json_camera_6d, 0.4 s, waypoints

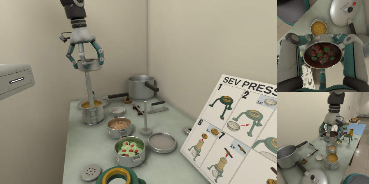R -222 -131 659, 14 92 37, 92 -26 30, 98, tips 0 -57 146, 53 -17 147, 33 46 146, -34 46 147, -54 -17 147. Base. Camera 373, -2 -95 -33
{"arm": {"position": [-0.222, -0.131, 0.659], "rotation": [-0.373, -0.296, 0.879, 0.917, -0.263, 0.300], "gripper": 0.098, "thumb": [0.000, -0.057, 0.146], "index": [0.053, -0.017, 0.147], "middle": [0.033, 0.046, 0.146], "ring": [-0.034, 0.046, 0.147], "little": [-0.054, -0.017, 0.147]}, "base": [0.000, 0.000, 0.000]}

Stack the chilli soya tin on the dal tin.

{"arm": {"position": [-0.232, -0.121, 0.659], "rotation": [-0.372, -0.276, 0.886, 0.916, -0.260, 0.304], "gripper": 0.083, "thumb": [0.000, -0.041, 0.143], "index": [0.029, -0.008, 0.141], "middle": [0.017, 0.025, 0.141], "ring": [-0.019, 0.025, 0.142], "little": [-0.029, -0.009, 0.141]}, "base": [0.000, 0.000, 0.000]}
